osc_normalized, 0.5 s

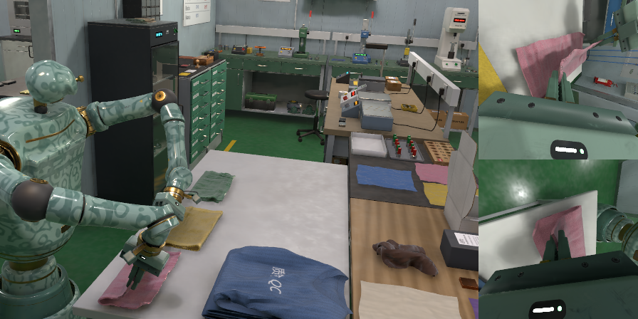R 514 -268 867, -37 -1 -93, -93 -1 37, 3. L 500 -26 880, 1 -79 -61, -36 -57 74, 3. Base. Camera 974 -1239 1599, -18 92 -34, 98 21 5

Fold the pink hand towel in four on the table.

[0.077, -0.002, -0.080, 0.000, 0.054, 0.000, 0.99, 0.082, -0.003, -0.074, 0.126, 0.160, 0.126, 1.00, 0.000, 0.000, 0.000]
